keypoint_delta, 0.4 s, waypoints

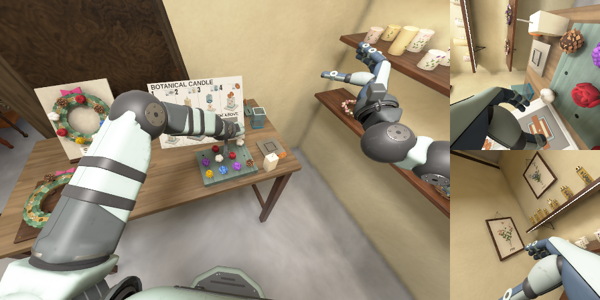R 262 177 396, -50 0 87, 80 -38 46, 81, tips 13 -10 103, 18 89 104, 3 90 105, -11 90 102. L 31 555 538, -26 82 52, -90 -1 -44, 50, tips 12 -8 104, 20 -70 106, 5 -70 105, -9 -34 55. Base. Camera 675, 0 77 63, 100 0 0

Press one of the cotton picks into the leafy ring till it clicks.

R500500500500500500499500500 L539523508499499504510499503t500500500i500500500m500500500r500500500 B500500500
